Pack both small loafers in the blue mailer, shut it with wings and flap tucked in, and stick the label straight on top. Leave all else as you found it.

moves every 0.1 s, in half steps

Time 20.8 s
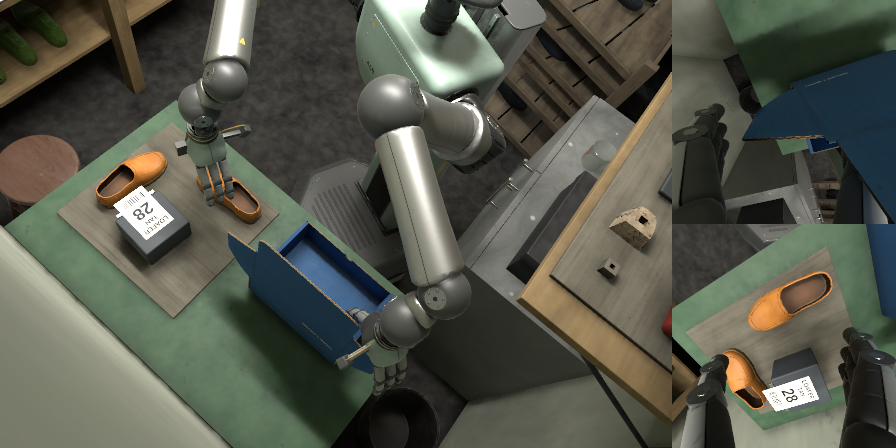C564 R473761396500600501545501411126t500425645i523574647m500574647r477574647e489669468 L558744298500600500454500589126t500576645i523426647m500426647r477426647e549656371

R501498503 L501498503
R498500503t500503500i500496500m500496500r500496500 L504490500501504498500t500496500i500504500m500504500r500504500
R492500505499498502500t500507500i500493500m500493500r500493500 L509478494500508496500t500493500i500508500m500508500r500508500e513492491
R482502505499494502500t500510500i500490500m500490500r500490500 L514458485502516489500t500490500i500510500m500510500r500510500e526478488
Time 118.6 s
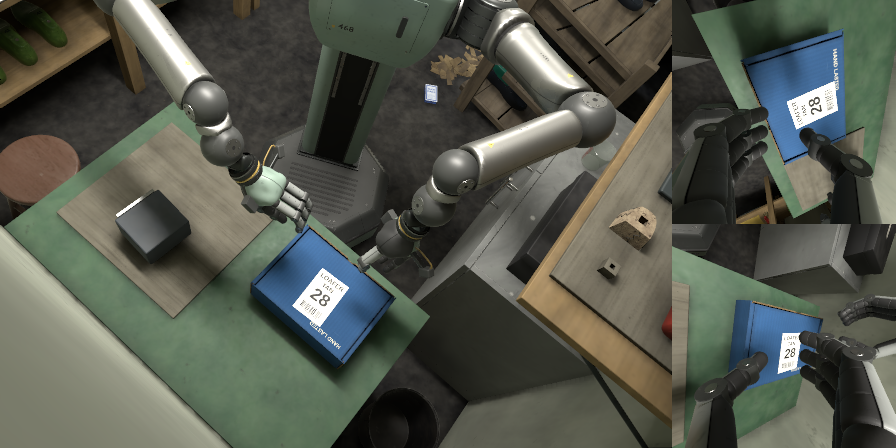C564 R519751366561577478572436474036t500472645i523526647m500526646r477526646e434687445 L563752344476596487417473452036t500527645i523474647m500474646r477474647e644675390

done
